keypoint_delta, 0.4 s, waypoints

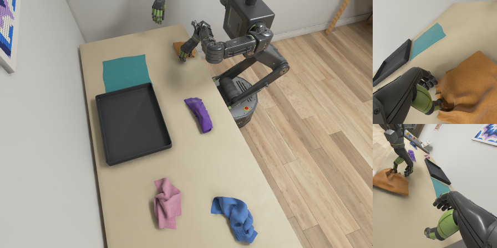R -166 945 1416, -4 96 -26, -19 -26 -95, 61, tips 15 9 125, 21 85 125, 4 85 125, -13 85 122, -27 87 109. L 3 1040 1162, -2 100 0, 90 1 43, 39, tips 15 -21 124, 21 -75 125, 4 -75 125, -13 -73 121, -27 -74 109. Base. Camera 1835, 0 85 52, 100 0 0

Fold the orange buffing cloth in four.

R499500500502502504500500495t500500500i500500500m500500499r500500500l500501500 L500504500476500487524500510t501484498i500510499m500508499r500506500l500506500 B500500500
